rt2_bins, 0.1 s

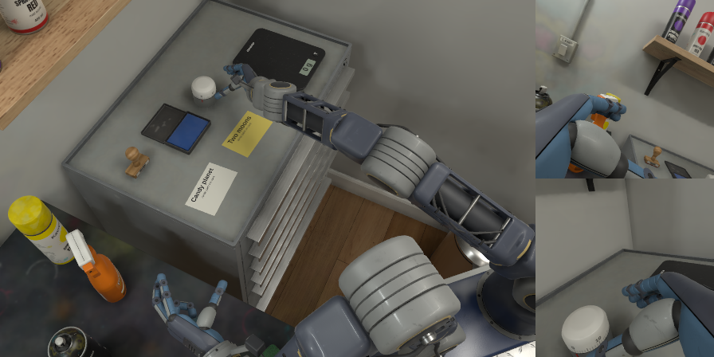R 898 300 80, 44 72 -54, 85 -52 0, 76, tips 13 -4 105, 18 84 106, 3 86 105, -10 87 102. L 366 492 210, 95 -29 -13, -31 -93 -20, 81, tips 13 11 103, 20 -89 104, 5 -89 105, -9 -34 55. Camera 75 452 974, 50 -16 -85, -31 -95 0

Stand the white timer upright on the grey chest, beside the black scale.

0 133 137 122 128 128 128 1 128 128 128 128 128 128 128 128 128 128 128 128 128 128 128 128 128 128 0 128 128 128 128 128 128 128 128 128 128 128 128
